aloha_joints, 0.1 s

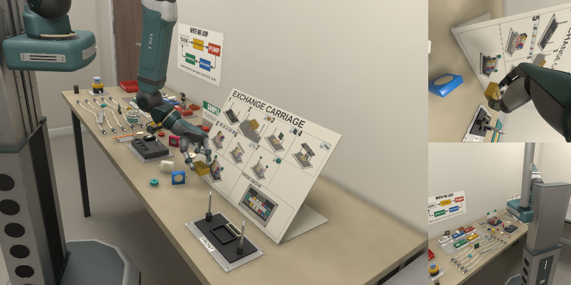R joints 27 65 124 -63 -58, 481 -234 87, 19 -66 -72, 96 27 0, 18, tips 15 23 124, 15 68 125, 6 45 63. Torso joints 836. Base. Camera 371 -1049 541, 16 89 -42, 99 -14 7
[0.464, 1.129, 2.158, -1.100, -1.007, 0.19, 0.015, 0.023, 0.124, 0.015, 0.068, 0.125, 0.006, 0.045, 0.063, 0.836, 0.000, 0.000, 0.000]

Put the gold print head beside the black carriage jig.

[0.530, 1.231, 2.004, -1.064, -1.025, 0.03, 0.016, 0.035, 0.122, 0.017, 0.057, 0.123, 0.006, 0.045, 0.062, 0.836, 0.000, 0.000, 0.000]
